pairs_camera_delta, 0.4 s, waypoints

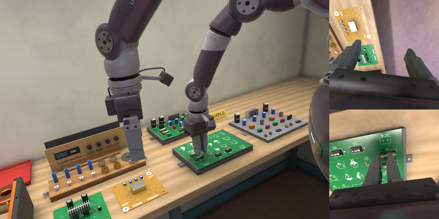R 126 142 806, 11 93 36, -87 26 -41, 16. L -63 74 515, 12 92 36, 15 34 -93, 94. Base. Camera 482, -11 -93 -36

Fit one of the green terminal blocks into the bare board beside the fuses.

R: position x=+134 y=-60 z=+65 rotation rx=+0.1 ry=+0.0 rz=+0.0 grip=+15 | L: position x=+1 y=-1 z=-1 rotation rx=+0.0 ry=+0.0 rz=+0.1 | base forward=+0 left=+0 turn_left=+0.0
